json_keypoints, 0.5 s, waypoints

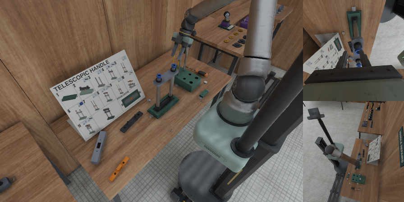R 478 -101 1028, 0 44 -90, -100 0 0, 36. Base. Camera -46 653 1633, 46 -49 -74, -72 -69 0
{"arm": {"points": [477.9, -153.0, 1136.1, 505.8, -100.5, 1028.1, 449.8, -100.5, 1028.2]}, "base": [0.0, 0.0, 0.000]}

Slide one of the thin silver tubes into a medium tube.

{"arm": {"points": [550.9, -262.4, 1164.9, 578.9, -262.1, 1044.9, 522.9, -262.4, 1044.9]}}
